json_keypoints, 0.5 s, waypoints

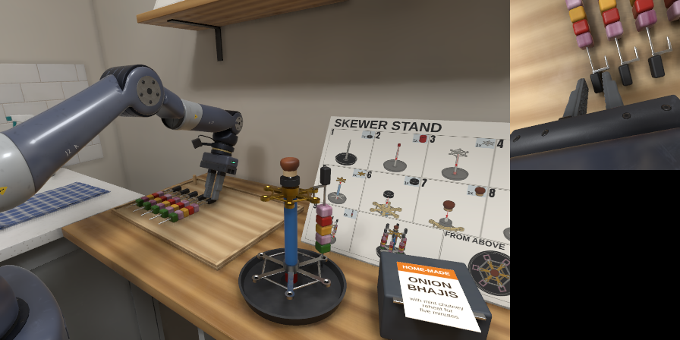R 618 119 952, -43 0 -90, 0 100 -1, 24. Base. Camera 103 -505 1272, 72 63 -30, 64 -76 -5
{"arm": {"points": [669.0, 119.6, 1060.9, 617.7, 97.1, 952.5, 617.7, 141.0, 952.3]}, "base": [0.0, 0.0, 0.000]}

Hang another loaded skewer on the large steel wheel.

{"arm": {"points": [668.7, 120.1, 1047.8, 617.5, 97.5, 939.4, 617.5, 141.5, 939.1]}, "base": [0.1, 0.2, 0.000]}
